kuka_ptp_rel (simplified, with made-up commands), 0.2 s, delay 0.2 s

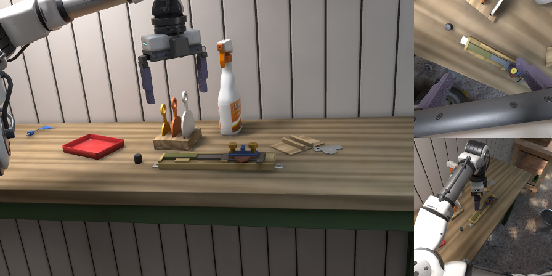R joints -90 103 74 108 -109 -101 60, 614 244 163, 0 -1 -100, 99 13 -1, 110. Torso joints 528. Base. Camera 342 -650 401, 32 88 -35, 92 -37 -9

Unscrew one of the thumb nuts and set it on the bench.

PTP_REL {A1 5.29, A2 -1.02, A3 -0.05, A4 -2.93, A5 1.63, A6 -1.40, A7 17.14}
